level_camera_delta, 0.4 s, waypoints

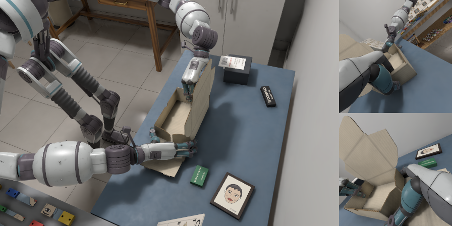R -51 849 570, 33 47 82, 92 5 -40, 119, tips 21 -30 142, 29 143 144, 7 147 144. L 29 840 765, 2 96 -26, 42 23 88, 1, tips 23 -43 151, 25 -73 154, 9 -57 77. Base. Camera 881, -6 78 63, 100 8 0

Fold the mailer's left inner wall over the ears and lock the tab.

R501500500500500500500t501500500i501500500m500500500 L499498502496500503501t500501500i501499499m500500501 B500500500
